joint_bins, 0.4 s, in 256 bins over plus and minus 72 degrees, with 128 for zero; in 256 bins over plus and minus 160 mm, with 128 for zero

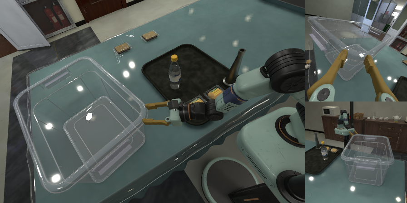R joints -58 37 117 -1 -52 0, 313 417 284, 50 84 -21, 86 -51 1, 46. Torso joints 842. Camera 21 449 756, 58 -11 -81, -38 -91 -14

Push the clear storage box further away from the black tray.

128 142 104 128 133 128 117 128
